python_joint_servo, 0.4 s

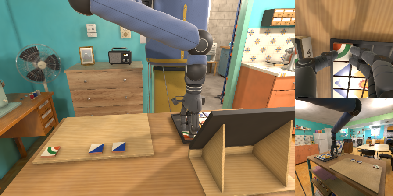R joints 91 11 -112 106 -69 -5 -11, 630 82 898, 0 0 -100, -97 -24 0, 28, tips 0 -26 177, 15 25 178, -15 24 178. Torso joints 813. Camera 1231 0 1296, -91 -15 -39, -16 99 -2
arm.servo_j([1.596, 0.199, -1.960, 1.844, -1.198, -0.084, -0.191])
arm.gripper.move(0.028)
arm.move_thumb(0.000, -0.026, 0.177)
arm.move_index(0.015, 0.025, 0.178)
arm.move_middle(-0.015, 0.024, 0.178)
torso.move(0.813)

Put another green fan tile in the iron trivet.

arm.servo_j([1.606, 0.206, -1.950, 1.856, -1.202, -0.080, -0.188])
arm.gripper.move(0.013)
arm.move_thumb(0.000, -0.011, 0.172)
arm.move_index(0.015, 0.013, 0.175)
arm.move_middle(-0.015, 0.013, 0.175)
